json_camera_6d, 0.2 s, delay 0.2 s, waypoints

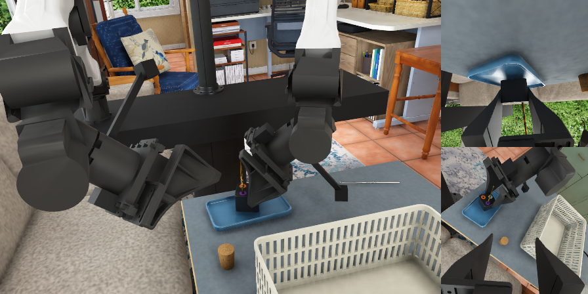R -32 36 473, 73 48 49, 58 -3 -82, 75. L 65 89 643, -68 56 46, -18 48 -86, 44. Camera 1163, -8 -89 -46
{"right": {"position": [-0.032, 0.036, 0.473], "rotation": [0.374, -0.878, 0.299, 0.577, -0.032, -0.816], "gripper": 0.075}, "left": {"position": [0.065, 0.089, 0.643], "rotation": [0.706, 0.671, 0.225, -0.183, 0.481, -0.857], "gripper": 0.044}}

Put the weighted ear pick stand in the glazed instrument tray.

{"right": {"position": [-0.032, 0.036, 0.473], "rotation": [0.374, -0.878, 0.299, 0.577, -0.032, -0.816], "gripper": 0.075}, "left": {"position": [0.066, 0.096, 0.645], "rotation": [0.704, 0.673, 0.226, -0.181, 0.478, -0.860], "gripper": 0.034}}
